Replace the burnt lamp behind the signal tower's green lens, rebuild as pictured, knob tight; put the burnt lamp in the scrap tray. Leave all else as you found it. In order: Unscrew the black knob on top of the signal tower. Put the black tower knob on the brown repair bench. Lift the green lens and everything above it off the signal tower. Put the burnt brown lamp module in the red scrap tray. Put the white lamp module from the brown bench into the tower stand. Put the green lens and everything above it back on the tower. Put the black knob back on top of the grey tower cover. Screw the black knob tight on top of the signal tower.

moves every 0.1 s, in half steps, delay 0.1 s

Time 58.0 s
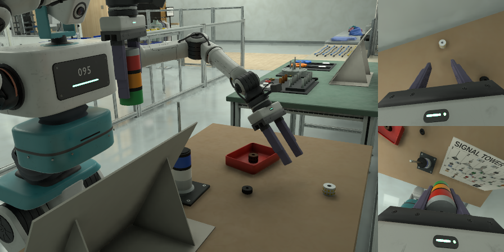C518 R465545447500600500471500404055e418494391 L579607479549577459437500423064e508533564

L561518428491488491500e513522411
L546518446493490491500e506520430
L529516468497494493500
R500498502 L516510488
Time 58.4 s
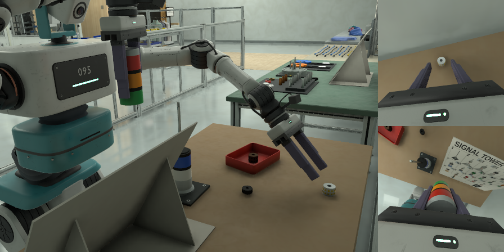C518 R465545447500600500471500404055e418494391 L590611465557572460443499418064e510538548

hold
L502500500
hold
L500502500
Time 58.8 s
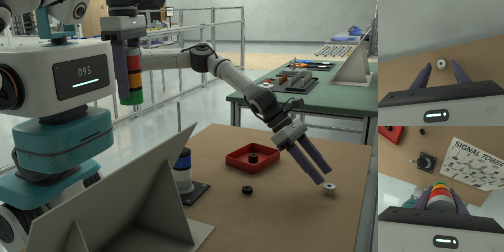C518 R465545447500600500471500404055e418494391 L591612464558571460443500418064e510538548

L505512497
L511524494500500498500
L513530492
L513530492
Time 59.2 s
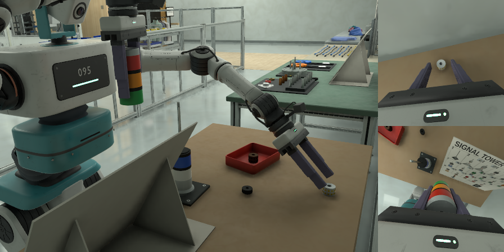C518 R465545447500600500471500404055e418494391 L593616463558571460443500418064e510542544

L513528492
L509524493
L505514497
hold
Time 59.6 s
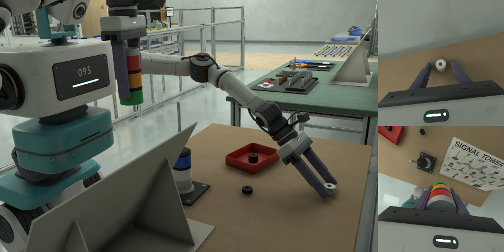C518 R465545447500600500471500404055e418494391 L595621461558571460443500418064e509546541

hold
L500500500500500500462
hold
hold
hold
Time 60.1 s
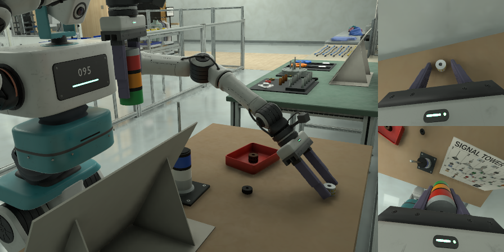C518 R465545447500600500471500404055e418494391 L595621461558571460443500418052e509546541

hold
hold
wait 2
L500484500
L498464500
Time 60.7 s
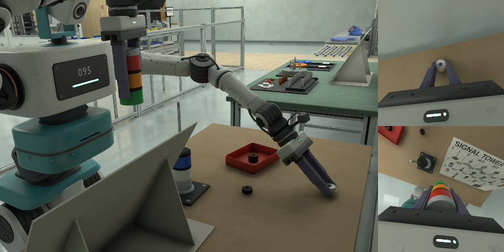C518 R465545447500600500471500404055e418494391 L595620461558571460443500418031e510545541

L490442501500506500500
L476426500500512500500
L457416502500518500500
L441414501500524502500
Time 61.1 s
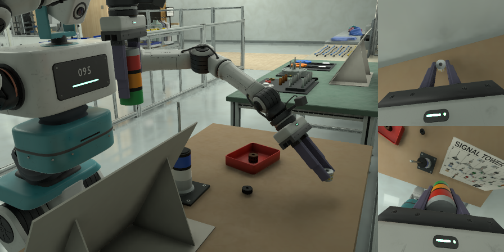C518 R465545447500600500471500404055e418494391 L590605461555570455437501422031e510536550

L433416502500526502500e491448563
L427418501500526502500
L421422502500526500500
L419426504500528500500
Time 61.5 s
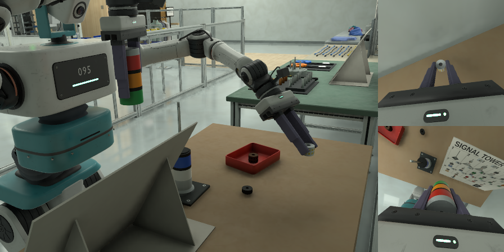C518 R465545447500600500471500404055e418494391 L574586462546570445423500436031e507526564

L417428504500528502500
L413428503502526502500
L410432505502526502500
L408436505500528502500
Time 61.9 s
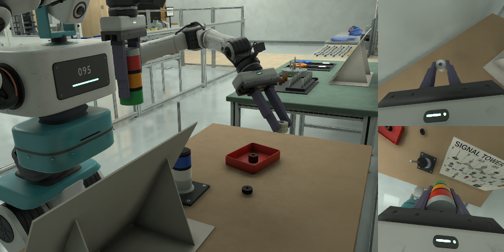C518 R465545447500600500471500404055e418494391 L555571463534571438412501452031e503522574

L406438504500528502500
L404440506500526500500e481484530
L402444506500526500500e482484528
L400448507502528502500e482484526
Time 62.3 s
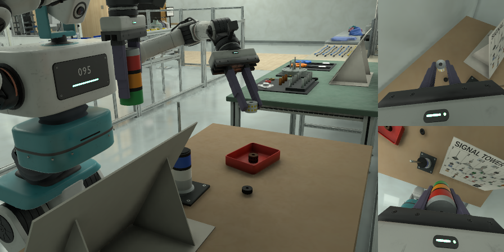C518 R465545447500600500471500404055e418494391 L537559464523570433405501468031e500519580

L398452507502528502500
L396458507500526502500
L394466508500526502500
L392474508500528500500
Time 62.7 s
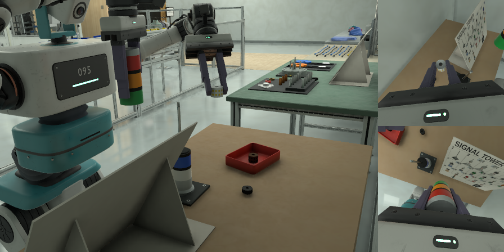C518 R465545447500600500471500404055e418494391 L512548467508570429401501490031e496517587

L396492509500526502500
L408508507500524502500e492500511
L439520505500516502500
L471524502502508502500
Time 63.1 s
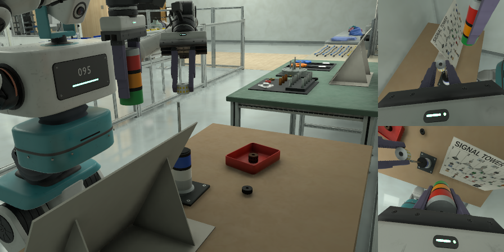C518 R465545447500600500471500404055e418494391 L493549468496570429400501506031e494517589

L492518501
L498506500500502500500
hold
hold
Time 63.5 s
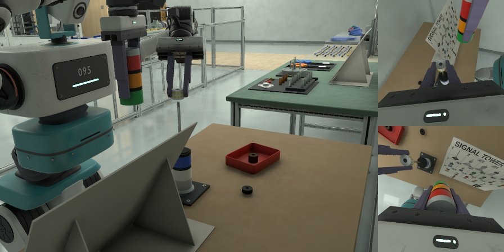C518 R465545447500600500471500404055e418494391 L491551468495571430400500508031e494518590

L502506498
L502514498
L500520500
L500524500
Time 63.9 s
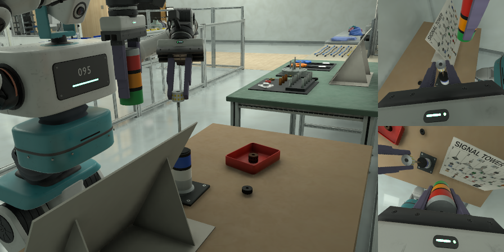C518 R465545447500600500471500404055e418494391 L492554468495571430400500508031e494519590

L500540500
L500558500
L500572500
L502580500
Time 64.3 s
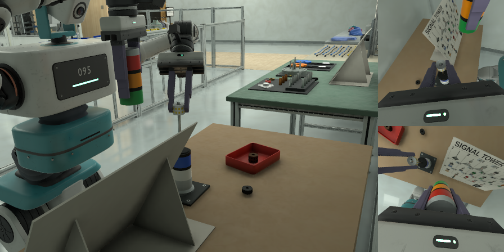C518 R465545447500600500471500404055e418494391 L492566468494571430400500508031e495523590

L502582500e504522503
L500580500
L500566500
L500548500
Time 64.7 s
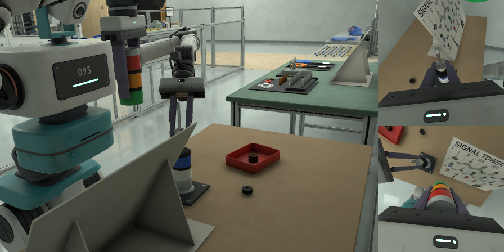C518 R465545447500600500471500404055e418494391 L492581468494571430400500508031e496527591

L500532500
L500522500500500500524
hold
hold
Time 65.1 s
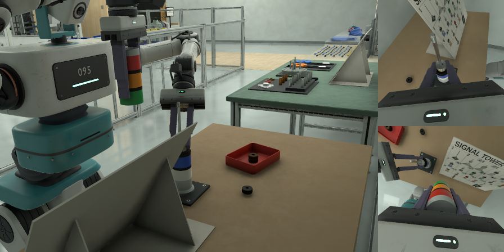C518 R465545447500600500471500404055e418494391 L492588468495571429400500508031e497531590

hold
L500500500
hold
hold
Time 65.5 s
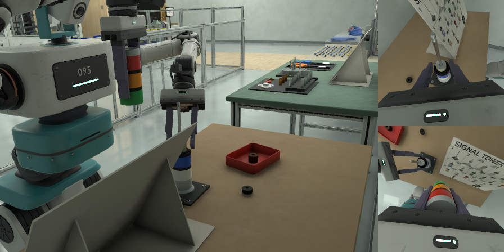C518 R465545447500600500471500404055e418494391 L492588468495571429400500508055e497531590

hold
R509498507 L502492514
R521498519e515492520 L502484531
R539498536e531490539 L505472551
R555498549e545492553 L510466566502500500506
R564498556e551496562 L531484565512496500500
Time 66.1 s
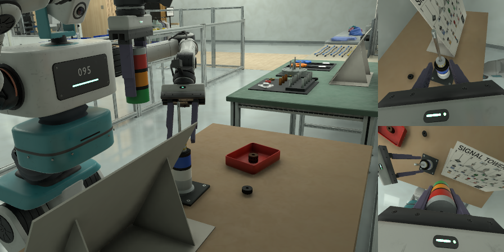C518 R472544452499600500471500404055e425492399 L493583476495571429400500507055e489532601

R568500559e551500568 L557506553522494499500
R569502555 L578528534531492498500
R565506552 L586540519533490499500
R547522539 L589548503534488501500
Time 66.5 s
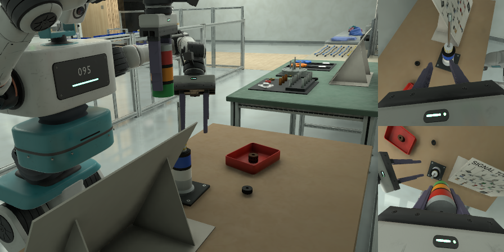C518 R486545465499600500471499404055e436494415 L506586486499582443400500502055e492530597

R527538524 L585552488534488501500e556470411
R513546508 L579554471535488499500
R504546501 L572552462535488499500
R500536500 L564554453534488501500
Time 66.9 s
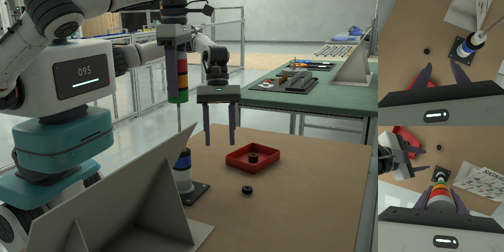C518 R492553470500600500471500404055e440498417 L524597483501594466400499494061e504525574

R498522500 L557554446534488501500
R500514500 L545554440532488501500
R500512500 L535550441530490500500
R500512500 L523540457522492501500
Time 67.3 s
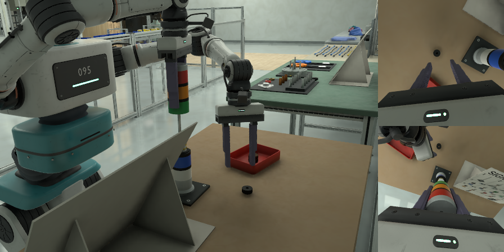C518 R492559470500600500471500404055e441500415 L536609471500600491401499485061e509527542

R500510500 L510530473512494500500
L504516486
L501506496502500498500
L502500500
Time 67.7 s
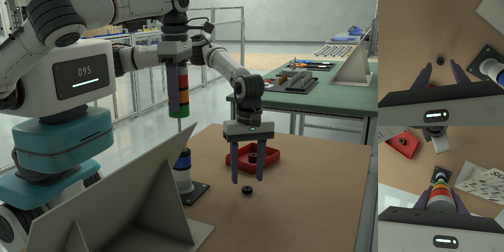C518 R492560470500600500471500404055e441500415 L538614466499600499402499482061e508530533

hold
R500500500 L500500498
R500506500 L500510498
R500516500e498500498 L500520498
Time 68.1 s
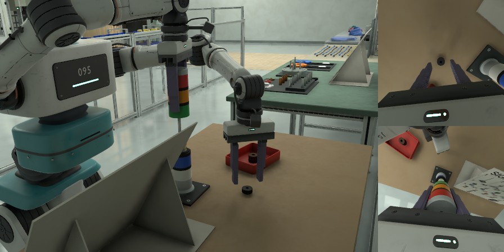C518 R492561470500600500471500404055e441500415 L538615466500600500402500482061e508531533

R500524500 L502528500
R500528500 L502530500
R498538500 L500526500
R500544500 L500520500500500498463
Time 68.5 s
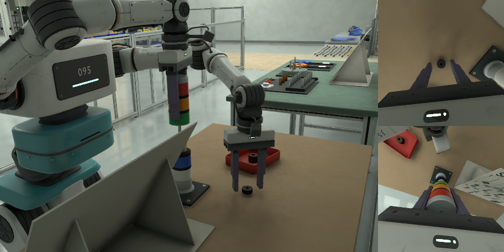C518 R492567470500600500471500404055e441501414 L538621466500600500402500482061e508533532

R500548500 L500512500
R500550500
R500548500
R500542500
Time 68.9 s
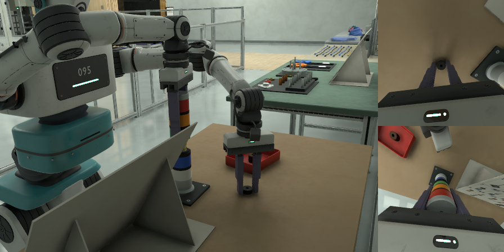C518 R492579470500600500471500404055e444507412 L538623466500600500402500482029e508534532

R500532500
R500520500
R500514500 L500500500500500500494
R500512500
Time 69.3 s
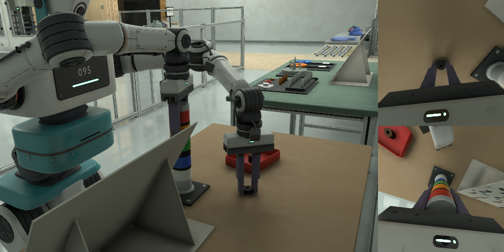C518 R492585470500600500471500404055e445510412 L538623466500600500402500482029e508534532

R500508500e498496500
R498504500
R500502500
hold
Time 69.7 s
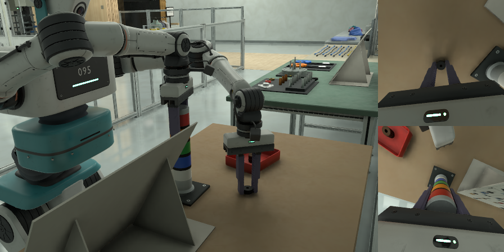C518 R492586470500600500471500404055e445510412 L538623466500600500402500482029e508534531

hold
hold
R500500500500500500522
hold
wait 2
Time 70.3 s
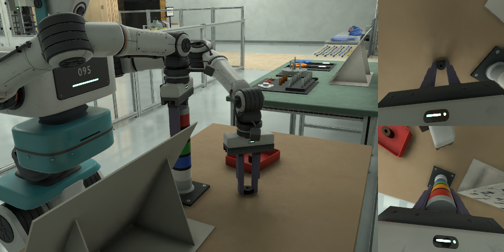C518 R492586470500600500471500404073e445510412 L538623466500600500402500482029e508534531

hold
hold
R500492500 L500492500
R500478500 L500478500
R500454500 L498456500500494500500
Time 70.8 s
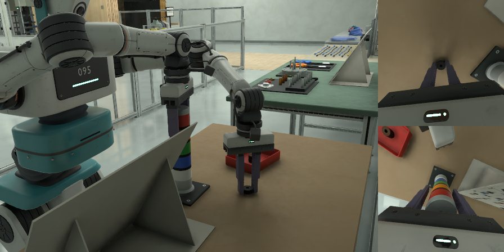C518 R492586470500600500471500404077e445509412 L538622466500600500402500482029e508534532

R498428500 L494434501500486500500
R500408500 L492418501500478500500e494450511
R500402500 L488408502500472500500e493444509
R500402500 L482404501500468502500e490446511
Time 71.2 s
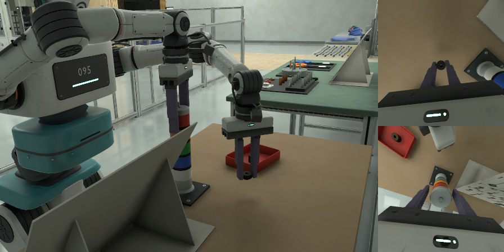C518 R492568469500600500471500404077e441501414 L537606466501600500405501469029e507523535

R498402500 L477402503500468502500
R491412491 L471404502502470500500
R480432473 L467406503502470500500
R467458449 L463410503500470502500
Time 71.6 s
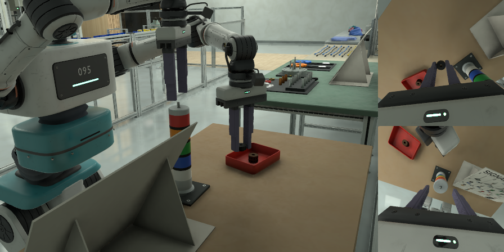C518 R491550469500600500471500404077e439496416 L532587466501600500414501450029e505514537

R452482430e453486432 L459412502500468502500
R445496419e445494421 L453414503502468500500
R444502415e443504421 L447414504502470500500
R444502417e440508424 L441420505500470500500
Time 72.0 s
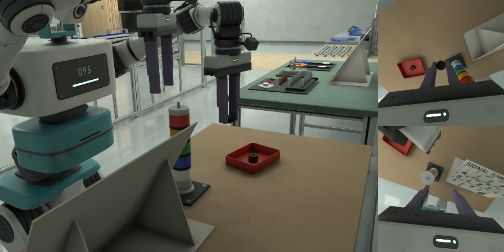C518 R480544452501600500471500404077e426494398 L522565467501600500430501428029e499501540

R444500417 L435428504500468502500
R442500417 L426438505500468502500
R444502417 L418450506500470502500e468456513
R445502419 L418476508502470500500
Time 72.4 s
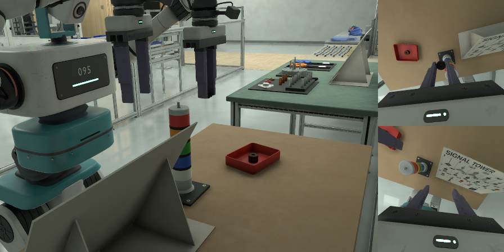C518 R467544434501600500471501404077e411498383 L506550468501600499450500414029e493491543

R447500421e432520454 L424508507502472500500
R455500435 L445528504500480502500
R468500455 L475530502500488502500
R483500475 L494520501
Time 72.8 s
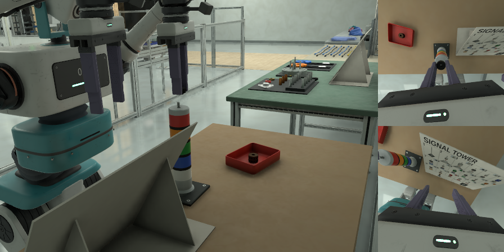C518 R457545419501600501471501404077e400501376 L492551469501600500465500406029e490488545

L500510500
hold
R500500500
hold
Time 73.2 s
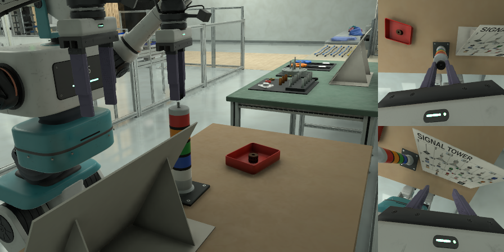C518 R455544416500600500471500404077e398502374 L492554470500600500467500406029e491488545

hold
L502504498
L504510499
L502512498
L500512500
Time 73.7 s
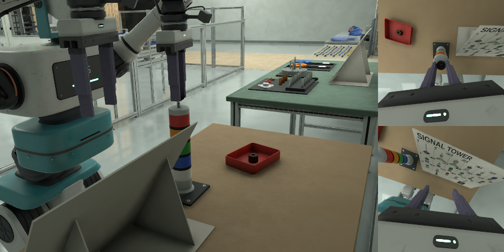C518 R455545416500600500471500404077e398502374 L492555469501600500467500406029e491489544

L500512500
L500516500
L502510500
L502506500498522502500
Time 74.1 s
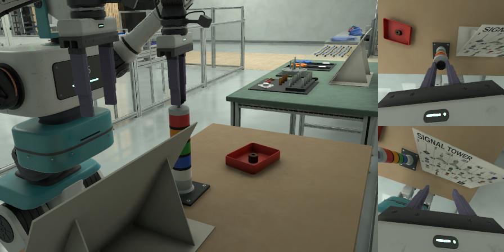C518 R455545416500600500471500404077e398502374 L492557469501600500467500406029e492490545

L502502498498564500500
L502502498500594500500
L502502498500604500500e518526499
L502502500500604500500
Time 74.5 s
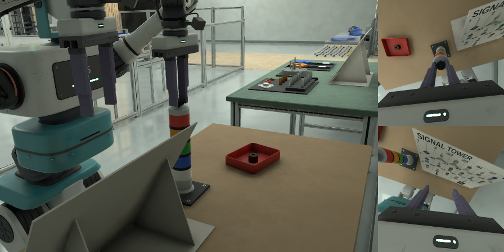C518 R455544416500600500471500404077e398502374 L492558469500600500424500435029e496495544

L502502500500604500500
L502502500500604500500
L504502501500604500500e512522498
L504502501500602500500
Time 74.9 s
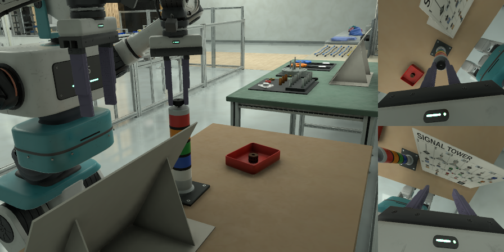C518 R455544416500600500471500404077e398503374 L492558469500600500400500508029e499500544

L504502501500602500500
L504502501500604500500
L504502501500604500500e511520496
L504502499500604500500
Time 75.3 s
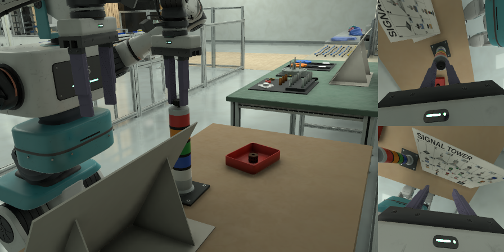C518 R455544416500600500471500404077e398503374 L492558469500600500428500570029e501504543

L504502499498602500500
L506502499498602500500e509520497
L506502499500604498500e500500500
L506502499498604498500
